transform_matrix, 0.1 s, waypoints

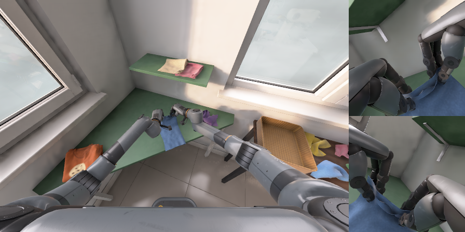R 681 17 876, 25 43 -87, 74 49 46, 0, tips 16 37 125, 24 51 125, 6 50 125, -13 48 121. L 653 89 876, 49 -11 -87, -87 -10 -48, 0, tips 16 -36 124, 24 -50 125, 6 -52 126, -13 -48 121. Base. Head 0 50. Camera 127 0 1522, 64 0 -77, 0 -100 0
right matrix: -0.628 0.738 0.249 0.681 0.753 0.495 0.433 0.017 0.196 0.459 -0.866 0.876; gripper: 0.000; thumb: 0.016 0.037 0.125; index: 0.024 0.051 0.125; middle: 0.006 0.050 0.125; ring: -0.013 0.048 0.121
left matrix: 0.034 -0.872 0.488 0.653 -0.989 -0.099 -0.109 0.089 0.143 -0.479 -0.866 0.876; gripper: 0.000; thumb: 0.016 -0.036 0.124; index: 0.024 -0.050 0.125; middle: 0.006 -0.052 0.126; ring: -0.013 -0.048 0.121
base: 0.000 0.000 0.000
head: 0.001 0.881

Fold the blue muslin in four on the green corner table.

right matrix: -0.628 0.736 0.252 0.677 0.754 0.494 0.434 0.015 0.195 0.463 -0.865 0.878; thumb: 0.021 0.070 0.110; index: 0.022 0.031 0.116; middle: 0.006 0.039 0.120; ring: -0.013 0.049 0.121
left matrix: 0.037 -0.870 0.491 0.647 -0.989 -0.103 -0.107 0.087 0.144 -0.482 -0.864 0.879; thumb: 0.020 -0.068 0.110; index: 0.022 -0.032 0.117; middle: 0.006 -0.041 0.120
head: 0.007 0.879
